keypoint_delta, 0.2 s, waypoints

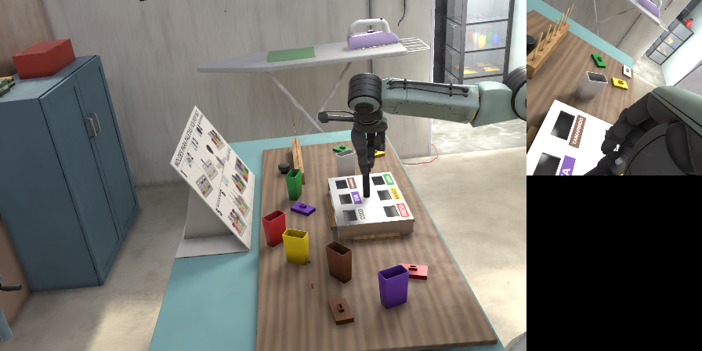R 194 574 1175, 0 100 0, 28 0 96, 24, tips 20 34 148, 32 77 150, 8 77 150, -13 52 67. Base. Camera 724, -5 44 90, 99 12 0

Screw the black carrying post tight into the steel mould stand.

R501500499515500495484500507t500499500i500502500m500502500r500500500 B500500500
